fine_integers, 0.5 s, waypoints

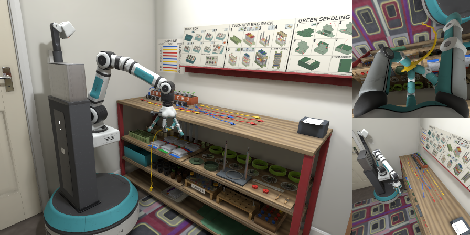R 263 -443 746, 0 0 -100, 91 42 0, 12, tips 0 -15 132, 100 -33 140, 8 12 132, -8 11 132, -98 -32 141. Base. Camera -622 -1312 1173, 71 65 -27, 68 -74 2
26299,-44285,74624,16847,26504,-38,1235,0,-1485,13195,9955,-3271,14018,817,1153,13211,-799,1093,13211,-9807,-3194,14127,0,0,0

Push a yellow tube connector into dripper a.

26239,-44294,87425,16851,26515,-28,0,0,-872,12707,9927,-3261,14037,671,645,12910,-760,601,12982,-10016,-3238,14024,2,-11,1
